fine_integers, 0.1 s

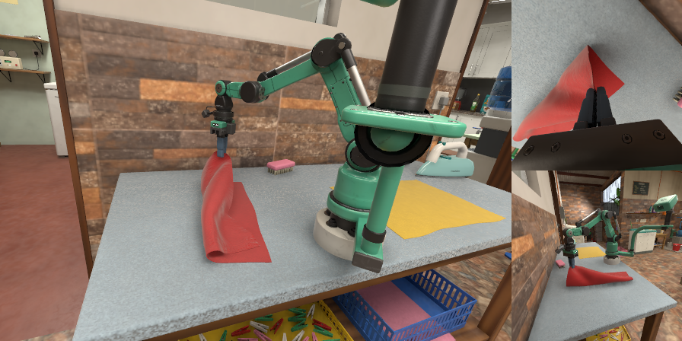R 379 -94 107, 0 0 -100, 0 -100 0, 2. Camera 18 530 317, 35 -87 -34, -91 -40 9
37943,-9382,10721,-31409,-2,25,218

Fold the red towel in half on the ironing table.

37943,-9395,10722,-31423,-7,37,0
